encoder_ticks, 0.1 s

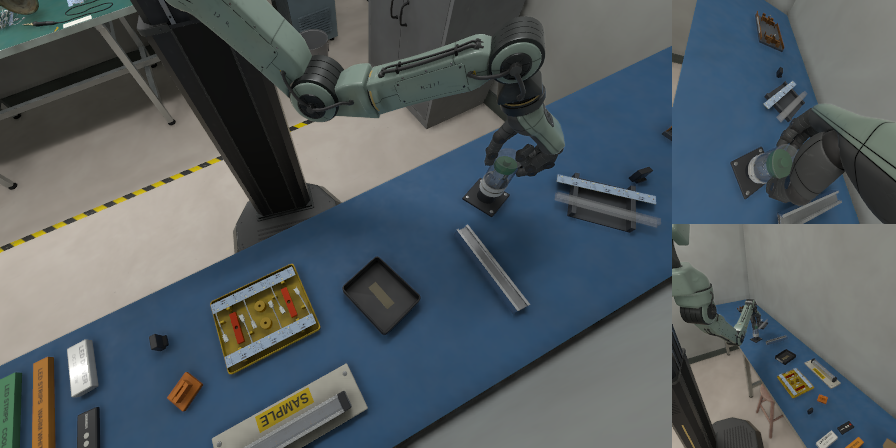R joints -62 35 79 -2 -87 -4, 389 596 138, -2 -18 -98, 43 89 -17, 48, tips 19 21 149, 31 88 150, 8 87 149, -14 52 67. Torso joints 677. Camera 736 188 689, -48 2 -88, 22 97 -9
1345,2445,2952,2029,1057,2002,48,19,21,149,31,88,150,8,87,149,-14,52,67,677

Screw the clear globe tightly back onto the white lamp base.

1314,2449,2940,1915,1035,2224,33,21,41,146,30,79,149,8,79,147,-14,52,67,677
